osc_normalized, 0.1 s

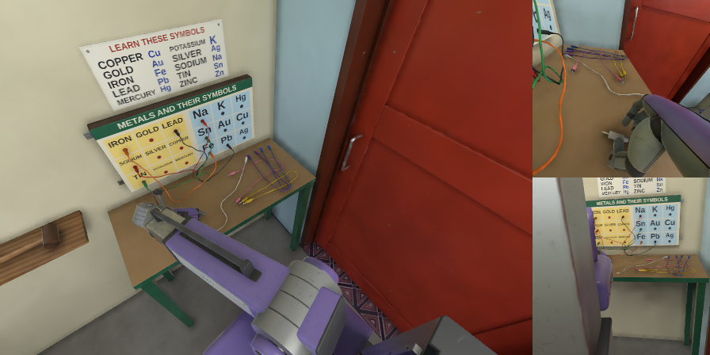R 610 -37 18, 39 -22 -89, -62 -78 -8, 8, tips 18 29 104, 18 67 105, 6 36 87, -9 32 78, -18 32 70. Base. Camera 13 117 855, 48 -46 -74, -69 -72 0

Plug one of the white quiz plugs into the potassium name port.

[0.000, -0.001, -0.033, 0.005, 0.003, -0.003, 0.83, 0.000, 0.000, 0.000, 0.000, 0.000, 0.000, 0.000, 0.000, 0.000, 0.000, 0.000, 0.000, 0.000, 0.000, 0.000, 0.000, 0.000, 0.000]
